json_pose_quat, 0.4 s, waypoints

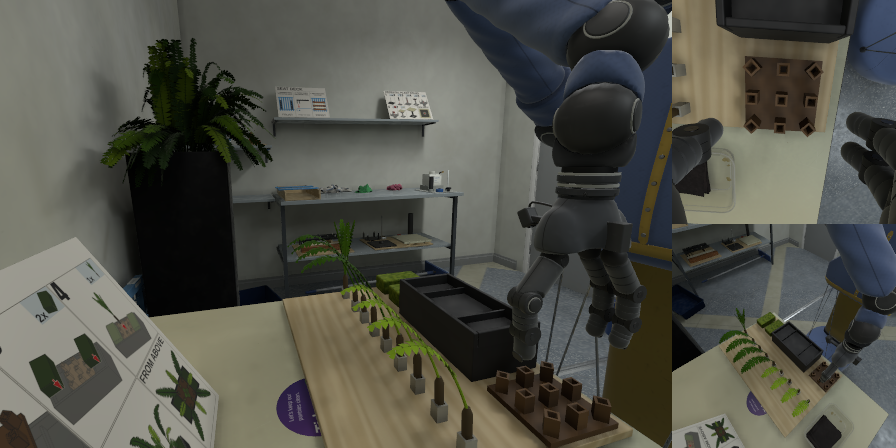R 604 241 909, 0 0 -100, -100 1 0, 112, tips 0 -68 177, 15 66 178, -15 66 178. Base. Camera 992 533 1132, -27 -94 -19, -96 28 -2
{"arm": {"position": [0.604, 0.241, 0.909], "rotation": [0.001, -0.704, 0.710, -0.001], "gripper": 0.112, "thumb": [0.000, -0.068, 0.177], "index": [0.015, 0.066, 0.178], "middle": [-0.015, 0.066, 0.178]}, "base": [0.000, 0.000, 0.000]}

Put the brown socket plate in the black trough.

{"arm": {"position": [0.608, 0.234, 0.833], "rotation": [-0.001, -0.704, 0.711, 0.000], "index": [0.015, 0.067, 0.178], "middle": [-0.015, 0.067, 0.179]}}
